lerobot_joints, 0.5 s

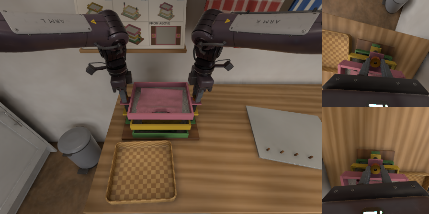R joints 121 20 -125 78 -73 32 46, 573 -151 186, 1 0 -100, -99 -14 -1, 27. L joints 122 19 -128 79 -70 34 63, 574 154 185, 0 0 -100, 99 14 0, 29. Torso joints 683. Base. Head 0 47. Camera 136 0 593, 68 0 -73, 0 -100 0
{"right_j1.pos": 120.5, "right_j2.pos": 19.9, "right_j3.pos": -124.9, "right_j4.pos": 78.1, "right_j5.pos": -72.8, "right_j6.pos": 32.0, "right_j7.pos": 46.3, "right_grip.pos": 25, "left_j1.pos": 122.1, "left_j2.pos": 19.3, "left_j3.pos": -128.2, "left_j4.pos": 78.6, "left_j5.pos": -69.8, "left_j6.pos": 34.5, "left_j7.pos": 63.4, "left_grip.pos": 26, "t1.pos": 683.0, "forward.pos": 0.0, "left.pos": 0.0, "turn_left.pos": 0.0, "pan.pos": 0.0, "tilt.pos": 47.0}

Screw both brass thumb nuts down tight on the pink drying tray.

{"right_j1.pos": 119.6, "right_j2.pos": 20.4, "right_j3.pos": -123.5, "right_j4.pos": 77.5, "right_j5.pos": -74.0, "right_j6.pos": 31.3, "right_j7.pos": 88.0, "right_grip.pos": 16, "left_j1.pos": 123.6, "left_j2.pos": 18.8, "left_j3.pos": -130.4, "left_j4.pos": 79.6, "left_j5.pos": -67.4, "left_j6.pos": 35.8, "left_j7.pos": 22.1, "left_grip.pos": 16, "t1.pos": 682.5, "forward.pos": 0.0, "left.pos": -0.2, "turn_left.pos": 0.0, "pan.pos": 0.0, "tilt.pos": 47.0}
